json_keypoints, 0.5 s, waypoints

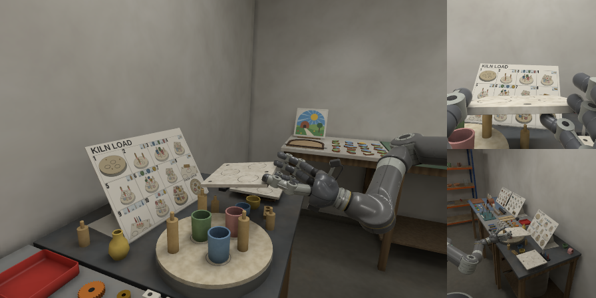R 642 185 199, 93 25 28, 26 -97 -1, 127, tips 0 -78 176, 30 74 178, 0 72 179, -30 38 178. Base. Camera 338 837 441, 59 -77 -24, -79 -61 2
{"arm": {"points": [530.8, 155.7, 166.3, 623.3, 256.0, 200.3, 661.4, 114.5, 198.4], "thumb": [0.0, -77.6, 176.2], "index": [30.3, 73.9, 178.3], "middle": [0.0, 72.2, 178.9], "ring": [-30.3, 38.1, 177.7]}, "base": [0.0, 0.0, 0.000]}

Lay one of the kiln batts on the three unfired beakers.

{"arm": {"points": [511.6, 262.1, 170.1, 602.6, 363.0, 208.2, 641.4, 219.6, 205.9], "thumb": [0.0, -77.2, 176.2], "index": [30.3, 74.2, 178.3], "middle": [0.0, 75.2, 178.1], "ring": [-30.3, 41.0, 179.3]}}
